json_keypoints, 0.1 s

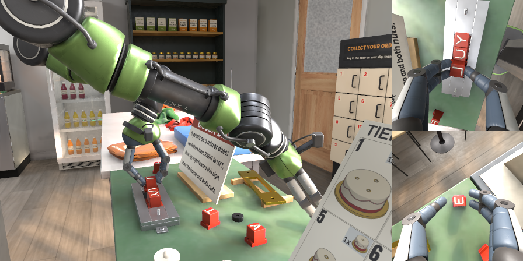R 644 -110 59, 57 -20 -80, -33 -94 0, 41, tips 0 -30 145, 12 29 147, -12 29 147. L 311 78 65, 13 -12 -98, -97 -20 -11, 21, tips 0 19 145, 12 -19 146, -12 -19 146. Base. Camera 344 -605 328, 12 97 -21, 99 -12 -2
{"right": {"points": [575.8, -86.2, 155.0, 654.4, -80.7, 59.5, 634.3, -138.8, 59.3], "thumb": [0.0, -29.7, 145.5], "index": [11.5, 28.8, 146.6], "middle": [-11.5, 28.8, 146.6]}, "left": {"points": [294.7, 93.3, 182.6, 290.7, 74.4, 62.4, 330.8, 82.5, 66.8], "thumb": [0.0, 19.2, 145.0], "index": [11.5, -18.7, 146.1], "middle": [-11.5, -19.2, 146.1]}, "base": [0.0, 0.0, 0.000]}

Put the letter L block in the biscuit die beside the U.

{"right": {"points": [575.9, -85.9, 155.0, 654.5, -80.5, 59.4, 634.4, -138.4, 59.3], "thumb": [0.0, -29.9, 145.5], "index": [11.5, 29.0, 146.6], "middle": [-11.5, 29.0, 146.6]}, "left": {"points": [294.3, 92.6, 170.1, 297.5, 75.2, 50.7, 323.4, 80.4, 53.6], "thumb": [0.0, 11.9, 142.8], "index": [11.5, -12.7, 144.1], "middle": [-11.5, -12.6, 144.1]}, "base": [0.2, 0.0, 0.000]}
